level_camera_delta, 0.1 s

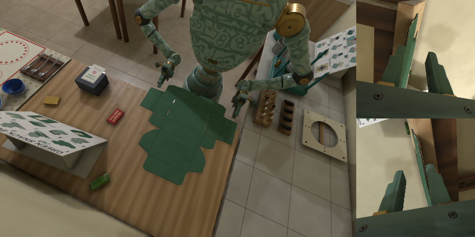R -17 810 631, -39 10 -91, 3 100 9, 30. L 425 805 445, -38 12 -92, -7 -99 -10, 30. Base. Camera 1587, 10 89 45, 99 -12 0

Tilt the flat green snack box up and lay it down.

R501500500500500500500 L497493499500500500500 B500500500
